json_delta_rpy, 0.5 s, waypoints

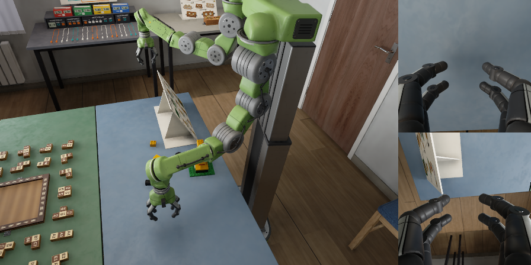R 520 -496 325, 0 0 -100, 99 17 0, 45, tips 19 -30 147, 18 31 147, -18 31 146, -18 -31 147. L 406 412 125, 0 0 -100, -99 -15 0, 54, tips 19 35 146, 18 -35 146, -18 -35 147, -18 34 146. Base. Camera 330 1044 1074, -6 -76 -65, -100 6 2

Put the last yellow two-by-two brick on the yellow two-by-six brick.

{"right": {"position": {"x": 0.3, "y": 0.4, "z": 0.1}, "rotation": {"roll": -0.1, "pitch": 0.0, "yaw": 0.0}, "grip": 0.35, "thumb": {"thumb_x": 0.0, "thumb_y": 0.1, "thumb_z": 0.0}, "index": {"index_x": 0.0, "index_y": -0.2, "index_z": 0.0}, "middle": {"middle_x": 0.0, "middle_y": 0.1, "middle_z": 0.0}, "ring": {"ring_x": 0.0, "ring_y": -0.2, "ring_z": 0.0}}, "left": {"position": {"x": -0.1, "y": 0.0, "z": 0.0}, "rotation": {"roll": -0.1, "pitch": -0.1, "yaw": 0.0}, "index": {"index_x": 0.0, "index_y": -0.2, "index_z": -0.2}, "middle": {"middle_x": 0.0, "middle_y": -1.0, "middle_z": -0.2}, "ring": {"ring_x": 0.0, "ring_y": 0.0, "ring_z": -0.2}}, "base": {"forward": -5.3, "left": 12.2, "turn_left": -9.0}}
